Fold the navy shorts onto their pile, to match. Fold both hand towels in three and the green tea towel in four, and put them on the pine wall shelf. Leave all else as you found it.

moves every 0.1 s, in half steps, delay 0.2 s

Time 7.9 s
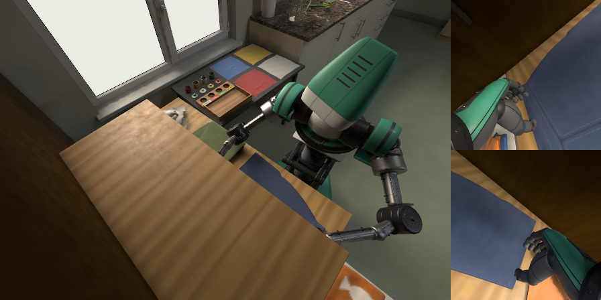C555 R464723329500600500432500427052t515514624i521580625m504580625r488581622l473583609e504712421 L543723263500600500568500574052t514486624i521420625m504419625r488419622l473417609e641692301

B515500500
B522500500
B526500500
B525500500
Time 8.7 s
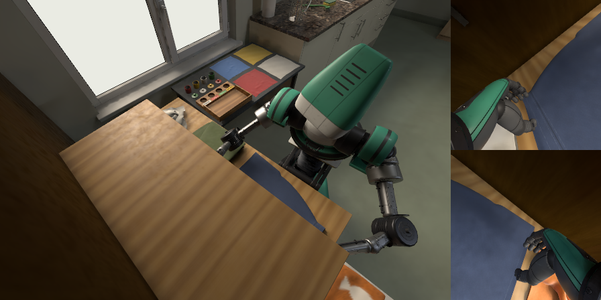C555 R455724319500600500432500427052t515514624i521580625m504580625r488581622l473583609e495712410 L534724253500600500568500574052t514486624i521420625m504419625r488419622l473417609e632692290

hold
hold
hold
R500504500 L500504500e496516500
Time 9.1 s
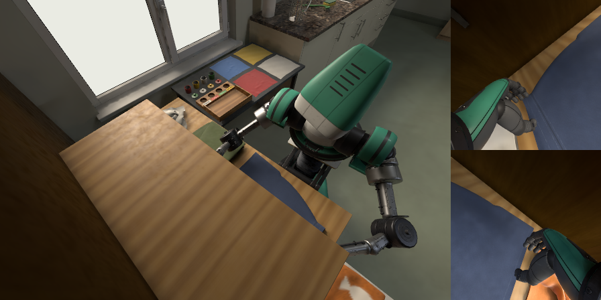C555 R455723319500600500432500427052t515514624i521580625m504580625r488581622l473583609e495712410 L534723253500600500568500574052t514486624i521420625m504419625r488419622l473417609e631692290

R500520500e507532488 L500520500e485558505
R500542500501500498500e510564480 L499544502503500499500e476602508
R498554499e507580475 L499556497e472622507
R498500499500500500500 L497500497500500500500e503492499
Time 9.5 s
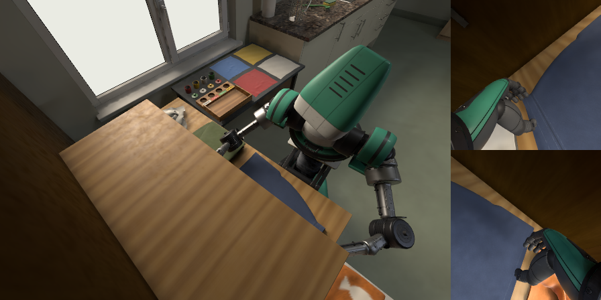C555 R455726319500600500432500427052t515514624i521580625m504580625r488581622l473583609e496717409 L534726253500600500568500573052t514486624i521420625m504419625r488419622l473417609e629702291

hold
R500504500
R500504500
hold
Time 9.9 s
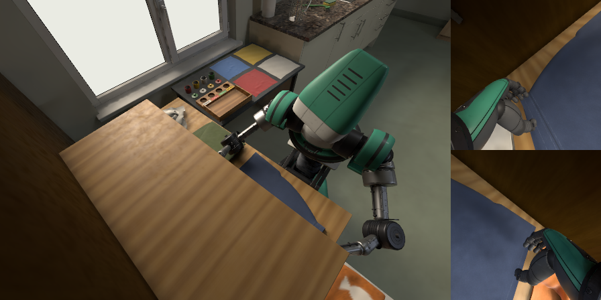C555 R455727319500600500432500427052t515514624i521580625m504580625r488581622l473583609e496717409 L533727253500600501568499573052t514486624i521420625m504419625r488419622l473417609e629701291

hold
R502500501e489486513
Re474468524
R499498502500500500500e467456532
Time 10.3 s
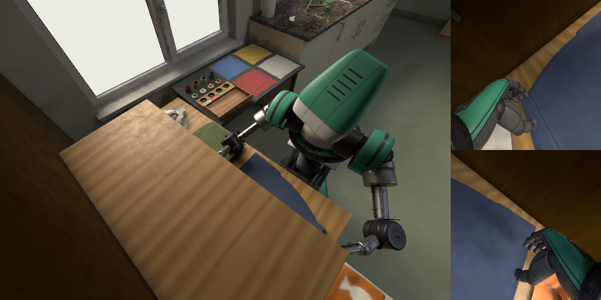C555 R455727318501600500432501427052t515514624i521580625m504580625r488581622l473583609e495716409 L533727252500600501568499573052t514486624i521420625m504419625r488419622l473417609e629701291

R502500501e467452532
R503500499e470450529
Re473448526
R502500501e478448524
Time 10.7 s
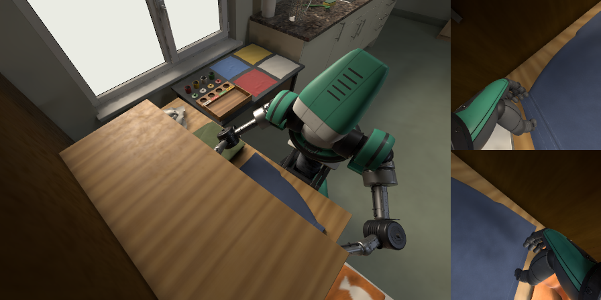C555 R455727319500600500432500427052t515514624i521580625m504580625r488581622l473583609e489707416 L533727253500600501568499573052t514486624i521420625m504419625r488419622l473417609e629701291

Re482446521
R502500501e485446518
R502500501501498498500e486448514
R502502501e489450511
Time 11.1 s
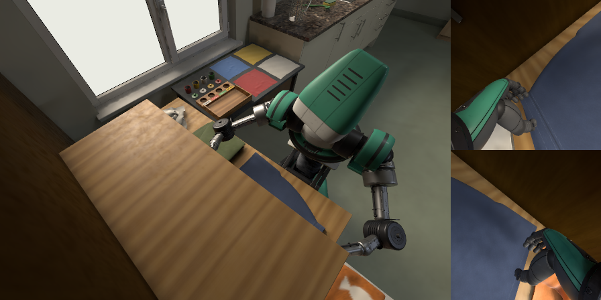C555 R455727318500600500432500427052t515514624i521580625m504580625r488581622l473583609e485696420 L533727252500600501568499574052t514486624i521420625m504419625r488419622l473417609e629700291

Re493466506
hold
hold
hold
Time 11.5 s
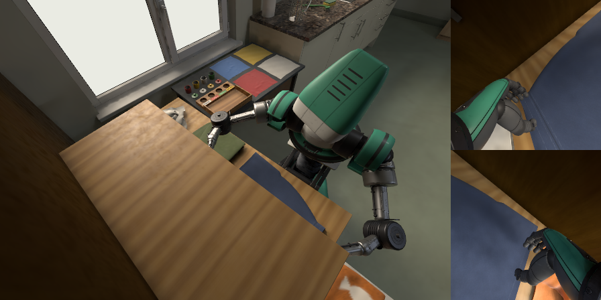C555 R455727319501600500432501426052t515514624i521580625m504580625r488581622l473583609e483689421 L533727252500600501568499573052t514486624i521420625m504419625r488419622l473417609e629700291

hold
R500502500e501512498 L500502500e497510501
R500516500e504558491 L500516500e486548510
R498532499e510608480 L499536502e474590514
R497540501e512630474 L500544500501500498500e467606515
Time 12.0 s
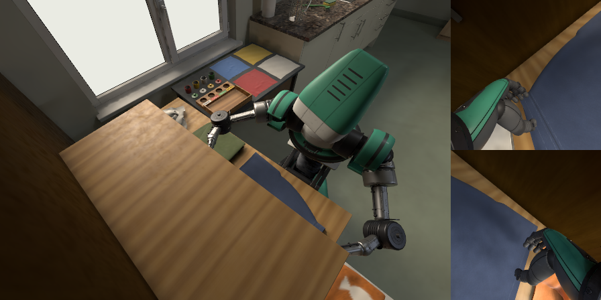C555 R455728319501600500432501426052t515514624i521580625m504580625r488581622l473583609e484693421 L533727252500600500568500574052t514486624i521420625m504419625r488419622l473417609e628704292

R496524500e516614470 L500528500e465590515
R499498502499502502500e519578471 L500500500e468556516
R501486503e515536482 L503486503e481522512
L503490503
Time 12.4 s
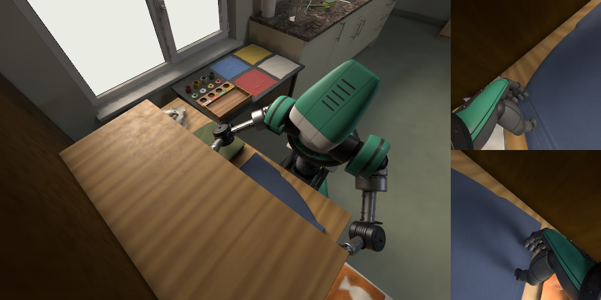C555 R454734318501600500432501427052t515514624i521580625m504580625r488581622l473583609e486716415 L533734252501600501568499573052t514486624i521420625m504419625r488419622l473417609e622722295

R499498502500500500500 L500500500500500500500
L498504499
R500500500
hold
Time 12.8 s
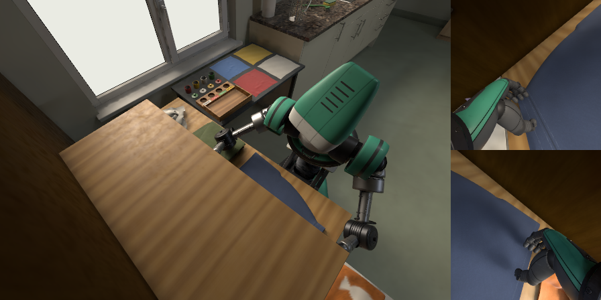C555 R455733319501600500432501427052t515514624i521580625m504580625r488581622l473583609e487716415 L533733252500600501568499573052t514486624i521420625m504419625r488419622l473417609e621722296

hold
R494500493 L499498497
R485500484 L496500494
R474500473 L495500492
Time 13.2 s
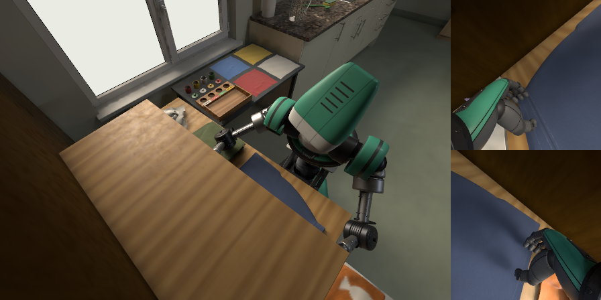C555 R455733319501600500432501427052t515514624i521580625m504580625r488581622l473583609e487716415 L533733253500600501568499573052t514486624i521420625m504419625r488419622l473417609e621722296

R464500465 L493500489
R457500456 L492498486
R451500449 L492500482
R448502446 L490500481
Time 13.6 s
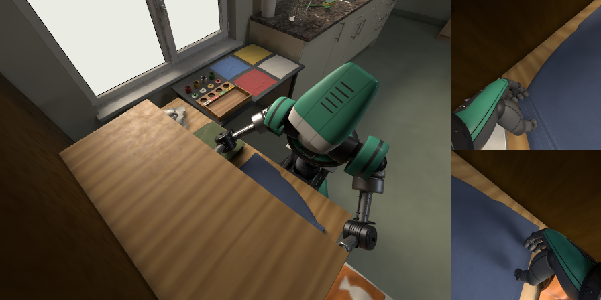C555 R449733313501600500432501427052t515514624i521580625m504580625r488581622l473583609e488713406 L532733250500600501568499573052t514486624i521420625m504419625r488419622l473417609e619721296

R448502446 L490500481497500501500
R452500450499500504500 L491498484
R459498457 L494498487
R468498467 L495498490
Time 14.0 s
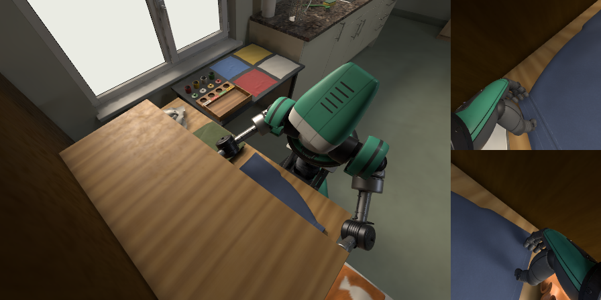C555 R439734302502600501432502427052t515514624i521580625m504580625r488581622l473583609e493704392 L530733247500600500568500573052t514486624i521420625m504419625r488419622l473417609e617719295

R479500477 L496500492
R490500488
hold
hold
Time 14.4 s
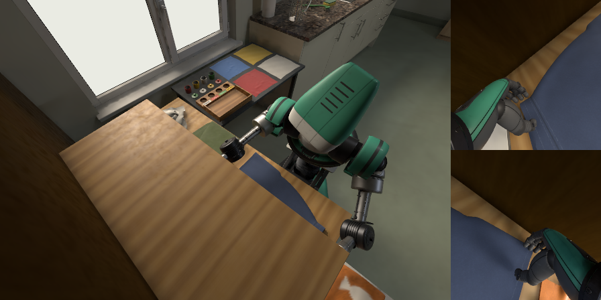C555 R433734296501600501432501426052t515514624i521580625m504580625r488581622l473583609e498695382 L529733244500600500568500573052t514486624i521420625m504419625r488419622l473417609e616718295

hold
hold
hold
hold
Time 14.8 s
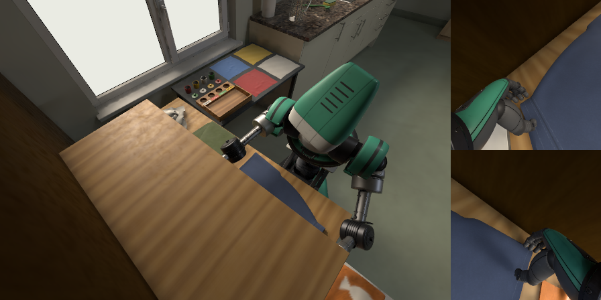C555 R433734296500600500432500427052t515514624i521580625m504580625r488581622l473583609e498695382 L529733244500600500568500573052t514486624i521420625m504419625r488419622l473417609e616718295

R501498498
hold
L500498500
hold
hold
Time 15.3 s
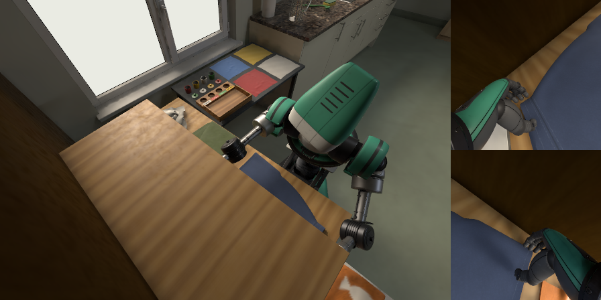C555 R433733296500600500432500427052t515514624i521580625m504580625r488581622l473583609e498694382 L529733244500600500568500573052t514486624i521420625m504419625r488419622l473417609e616718295

R501504503 L502504501
R501508503 L503510503
R499512502498500499500 L505514504
R500510500 L503514503
hold
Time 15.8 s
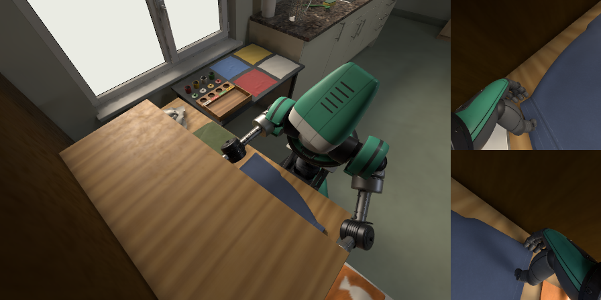C555 R433735296500600500432500427052t515514624i521580625m504580625r488581622l473583609e498696383 L530735245500600500568500573052t514486624i521420625m504419625r488419622l473417609e617719296

hold
hold
hold
R499504502 L502502501
R499506502 L502504501
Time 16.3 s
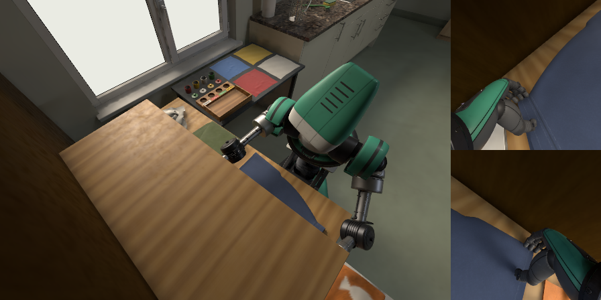C555 R433736296500600499432500427052t515514624i521580625m504580625r488581622l473583609e498697383 L530736245500600500568500573052t514486624i521420625m504419625r488419622l473417609e617720296

R502506501 L500506500
R500508500m500501501 L500508500
R499508502t499499501 L500508500
L500508500
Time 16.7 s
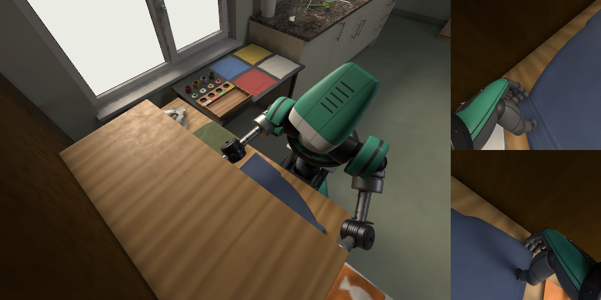C555 R433736296500600499432499426052t515514624i521580625m504580625r488581622l473583609e498697383 L530737245500600500568500573052t514487624i521420625m504419625r488419622l473417609e617721296

R499510502 Lt501500501
L500508500
Lt501501501m500501501
hold
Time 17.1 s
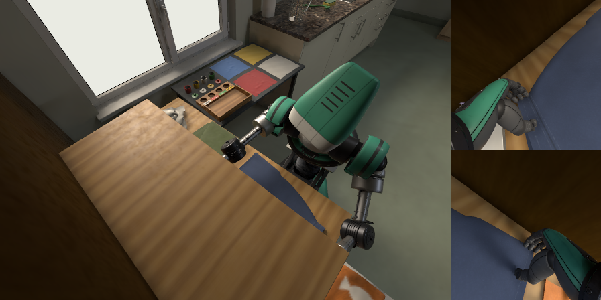C555 R433736296500600499432499426051t515515625i521580625m504580625r488581622l473583609e498697383 L530737245500600500568500573051t515486625i521420625m504419626r488419622l473417609e617721296

R498510499t499497500
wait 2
Lt501502500
Rt500501500i500497500m500497500r500497500l500496500 Lt501498500i500503500m500503500r500503500l500502500
Rt500504500i500495500m500495500r500495500l500494500 Lt501495500i500505500m500506500r500505500l500504500
Rt500505500i500495500m500495500r500495500l500494500 Lr500505500
Ri500495500m500495500r500495500l500494500 Li500505500m500506500r500505500l500504500
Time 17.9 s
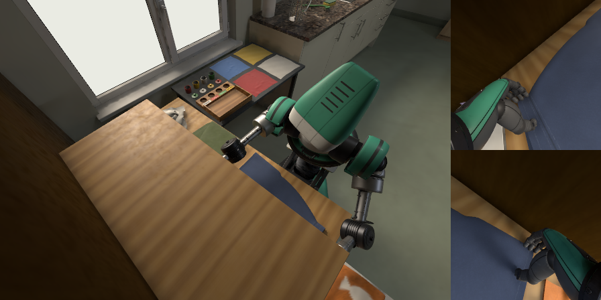C555 R433736296500600499432499427050t515514625i521579625m504579625r488580622l473581609e498697383 L530737245500600500568500573050t515486625i521421625m504421626r488420622l473418609e617721296

Ri500495500m500495500r500495500l500494500 Lt500495500i500505500m500506500r500505500l500504500
Rt500505500i500495500m500495500r500495500l500494500 Li500505500m500506500r500505500l500504500
Ri500495500m500495500r500495500l500495500 Lt500494500i500505500m500506500r500505500l500504500
Rt500506500i500495500m500495500r500495500l500495500 Li500505500m500506500r500505500l500504500
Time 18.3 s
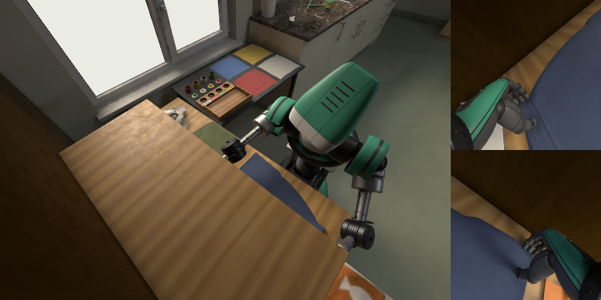C555 R433736296500600499432499427042t515516625i521573625m504573625r488573622l473573609e498697383 L530737245500600500568500573042t514485625i521427625m504428626r488427622l473424609e617721296

Rt500507500i500495500m500495500r500495500l500495500 Lt501493500i500505500m500506500r500505500l500504500
Ri500495500m500495500r500495500l500495500 L499508497t501493499i500505500m500506499r500505500l500505500
Rt500508499i500494500m500495500r500495500l500496500 Lt501492499i500505500m500506499r500505500l500505500
Rt500509499i500494500m500495500r500495500l500496500 Lt500492500i500506500m500506500r500505500l500505500
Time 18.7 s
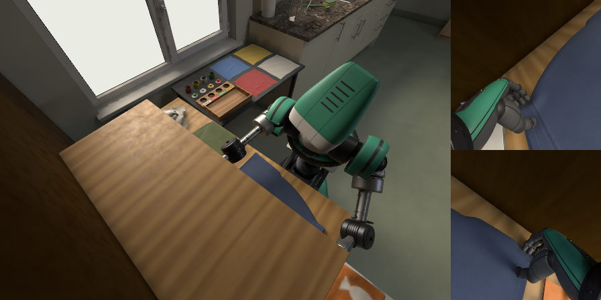C555 R433736296500600499432500427033t515518625i521566626m504566625r488566622l473566609e498697383 L530737245500600500568500573033t515482625i521434626m504435626r488434622l472429609e617721296

Ri500494500m500495500r500495500l500496500 Lt500493500i500506500m500505500r500505500l500505500
Rt499507500i500494500m500495500r500495500l500496500 L499510497t500493500i500506500m500505500r500505500l500505500
Rt499507500i500494500m500495500r500495500l500496500 L499510497t500491499i500506499m500506499r500505500l500506500
Rt499507500i500493500m500495500r500495500l500496500 Lt500496500i500506500m500506500r500505500l500506500
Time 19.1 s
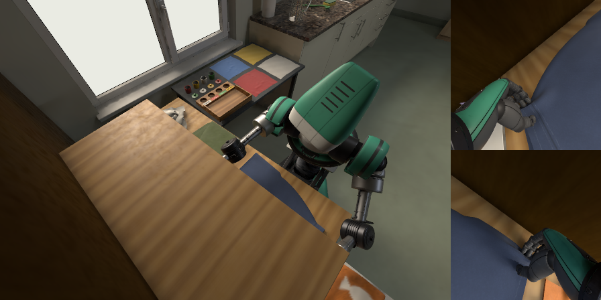C555 R433736296500600499432500427023t516523625i521560626m504561625r488561622l473561609e498697383 L530737245500600500568500573023t515478625i521439626m504440626r488439622l472435609e617721296

R498512499t499509499i500493499m500495500r500494500l500496500 Lt500496499i500506500m500505500r500505500l500506500
Rt499504499i500493499m500495500r500494500l500496500 Li500505500m500505500r500505500l500506500
Ri500493499m500495500r500494500l500496500 Li500507499m500506499r500505500l500506500
Rm500495500r500494500l500496500 Li500506499m500506500r500506500l500506500
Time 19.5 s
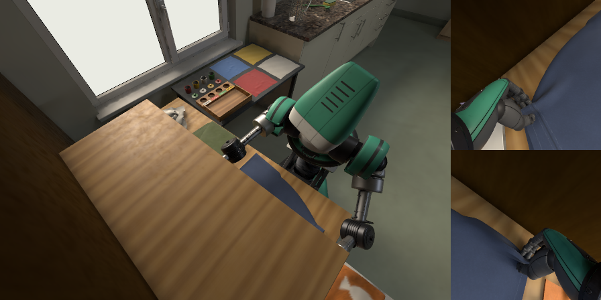C555 R433736296500600499432499426013t516527625i521553626m504555625r488554622l472557609e498697383 L530737245500600500568500573015t515476625i521446626m504446626r488445622l472442609e617721296

Ri500495499m500495500l500496500 Lt500495499i500503499m500501499r500506500l500506500
Rt499505499i500498499m500499499l500495500 Lt502477494i499509496m500504497
Rt501522494i499490496m500496497r500498499 Lt504461486i498517492m501508495
R497510501t503538485i497481491m501492495 Lt506452477i497521488m501512494
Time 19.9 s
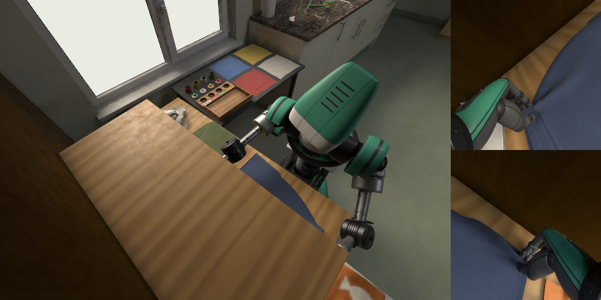C555 R433736296500600499432499426009t516526625i521549625m504550626r487548622l472552609e498697383 L530737245500600500568500573010t515476625i521452625m504451625r488452622l472449610e617721296

R496510500t505547476i496475487m501489494 Li497522488
Ri496476486 Lt506456477i497524487m500512494
Rt505543476m501489494 Li496525486
Rt505544476 L501510498t506455476m502513494
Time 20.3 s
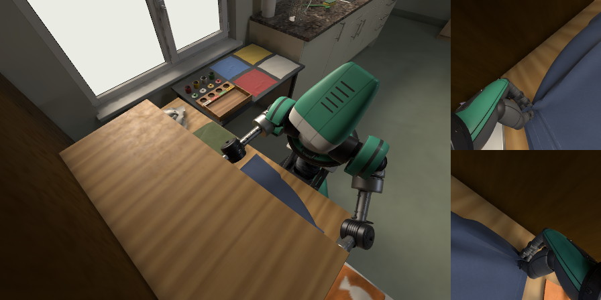C555 R433736296500600499432499426000t516533624i521547625m504547624r487547621l472549609e498697383 L530737245500600500568500573001t515468624i521452625m504453624r488453622l472451610e617721296

R497510501i496475486m502489495 Lm501513493
R497512501 L501510498501500498500
Rt505543476m502488494
hold
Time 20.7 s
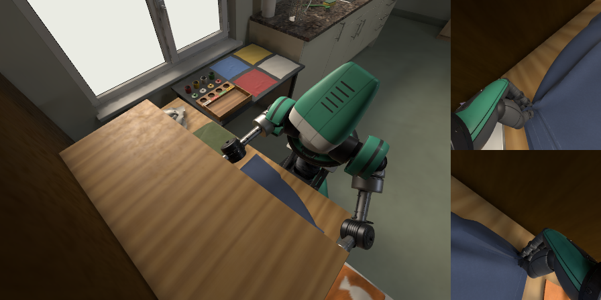C555 R433736296500600499432499426000t517535624i522549625m504547624r487547621l472549609e498697383 L530737245499600500568501573001t515468624i522451625m504453625r488453622l472451610e617721296

hold
hold
hold
R498510499
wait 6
R498512499
hold
hold
hold
R498510499
hold
hold
R498506499 L501504496
R497498501 L501498496
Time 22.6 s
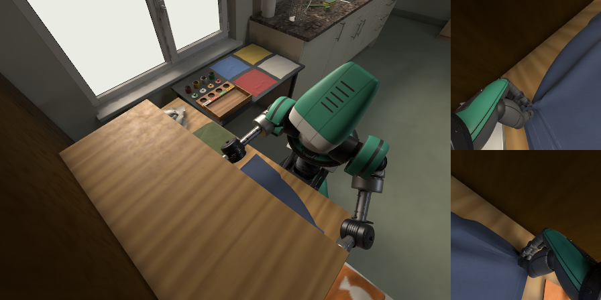C555 R433736296500600499432499426000t517535624i522549625m505547625r487547621l472549609e498697383 L530737245500600500568500573000t515468624i522451625m504453625r488453622l472451610e617721296

R499488502503500499500m500487493 L503486499
R500478504 L504476501
R506468507 L506468502
R507464509t504543475 L507466505
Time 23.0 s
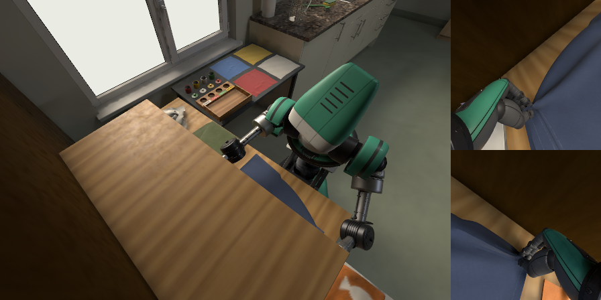C555 R433734296501600500432501426000t517535624i522549625m505547625r487547621l472549609e497696383 L530735245500600500568500573000t515468624i522451625m504453625r488453622l472451610e617720296

R508464512502502501500 L506466507
R510466512 L508470507
R515468516 L511472511
R518472520 L512472513
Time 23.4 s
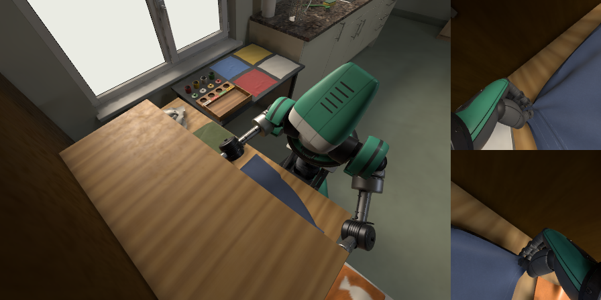C555 R435727298500600501431500427000t517535624i522550625m505547625r487547621l472549609e495696386 L531728246500600500568500573000t515467624i522451625m504453625r488453622l472451610e617718295

R516474521 L512476513
R515478518 L513480511
R514484514 L512486509t506455476
R510490512 L508492507
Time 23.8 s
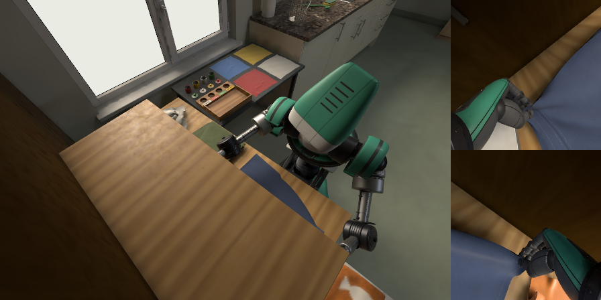C555 R438721302500600500431500427000t517536624i522550625m505547625r487547621l472549609e492699391 L534723249500600500568500573000t515467624i522451625m504453625r488453622l472451610e618717294

R506494507
Lt506455475
hold
hold
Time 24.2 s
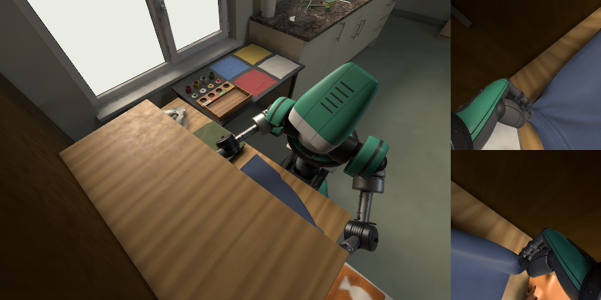C555 R439720303500600501431501427000t517536624i522550625m505547625r487547621l472549609e491700393 L534722250500600500568500573000t515467624i522450625m504453625r488453622l472451610e619717294

L502498501
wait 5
R500500500 L500502500
R500502500 L500504500
Re505486504 Le506488507
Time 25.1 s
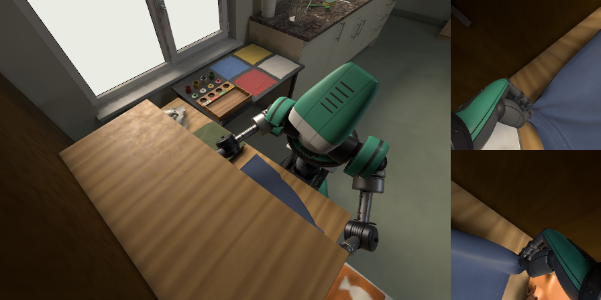C555 R439720303500600501432501427000t517536624i522550625m505547625r487547621l472549609e491700393 L535722250500600500568500573000t515467624i522450625m504453625r488453622l472451610e619717294

R500502500e511474504 Le510476512
Re518462504 Le513466518
Re521464501 Le512468519
Re523458500 L500506500e511464521
